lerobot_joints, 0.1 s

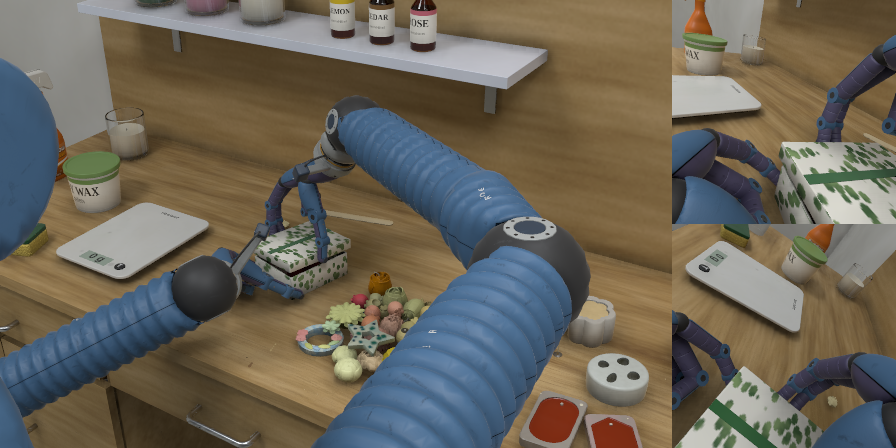R joints 99 1 -93 58 110 -57 -20, 841 266 61, -15 0 -99, 27 96 -4, 100, tips 15 -15 141, 24 100 143, 7 100 142, -9 35 60. L joints 37 37 -34 120 -9 -91 128, 787 278 16, 79 -22 -58, -27 -96 0, 62, tips 15 12 142, 15 -95 142, 7 -35 75, -8 -32 66. Torso joints 225. Camera -115 -473 743, 72 50 -47, 56 -83 -3
{"right_j1.pos": 98.7, "right_j2.pos": 0.9, "right_j3.pos": -92.6, "right_j4.pos": 58.1, "right_j5.pos": 110.0, "right_j6.pos": -56.7, "right_j7.pos": -20.1, "right_grip.pos": 86, "right_thumb_x.pos": 14.8, "right_thumb_y.pos": -15.0, "right_thumb_z.pos": 141.4, "right_index_x.pos": 23.8, "right_index_y.pos": 99.7, "right_index_z.pos": 142.6, "right_middle_x.pos": 6.6, "right_middle_y.pos": 100.2, "right_middle_z.pos": 142.1, "right_ring_x.pos": -8.9, "right_ring_y.pos": 34.9, "right_ring_z.pos": 59.7, "left_j1.pos": 37.3, "left_j2.pos": 37.1, "left_j3.pos": -33.7, "left_j4.pos": 119.9, "left_j5.pos": -8.9, "left_j6.pos": -90.7, "left_j7.pos": 128.2, "left_grip.pos": 53, "left_thumb_x.pos": 14.6, "left_thumb_y.pos": 12.0, "left_thumb_z.pos": 141.6, "left_index_x.pos": 14.7, "left_index_y.pos": -95.1, "left_index_z.pos": 142.2, "left_middle_x.pos": 7.0, "left_middle_y.pos": -34.7, "left_middle_z.pos": 75.4, "left_ring_x.pos": -8.5, "left_ring_y.pos": -32.4, "left_ring_z.pos": 65.8, "t1.pos": 224.6}

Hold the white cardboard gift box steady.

{"right_j1.pos": 98.5, "right_j2.pos": 1.1, "right_j3.pos": -92.6, "right_j4.pos": 58.5, "right_j5.pos": 109.7, "right_j6.pos": -56.5, "right_j7.pos": -19.9, "right_grip.pos": 73, "right_thumb_x.pos": 14.2, "right_thumb_y.pos": -9.9, "right_thumb_z.pos": 142.6, "right_index_x.pos": 23.6, "right_index_y.pos": 96.1, "right_index_z.pos": 143.2, "right_middle_x.pos": 6.6, "right_middle_y.pos": 98.1, "right_middle_z.pos": 142.1, "right_ring_x.pos": -8.9, "right_ring_y.pos": 34.2, "right_ring_z.pos": 60.0, "left_j1.pos": 37.3, "left_j2.pos": 37.0, "left_j3.pos": -33.7, "left_j4.pos": 119.9, "left_j5.pos": -8.8, "left_j6.pos": -90.7, "left_j7.pos": 128.2, "left_grip.pos": 50, "left_thumb_x.pos": 14.8, "left_thumb_y.pos": 9.8, "left_thumb_z.pos": 142.0, "left_index_x.pos": 14.7, "left_index_y.pos": -92.5, "left_index_z.pos": 142.3, "left_middle_x.pos": 7.0, "left_middle_y.pos": -34.7, "left_middle_z.pos": 75.2, "left_ring_x.pos": -8.5, "left_ring_y.pos": -32.4, "left_ring_z.pos": 65.7, "t1.pos": 224.6}
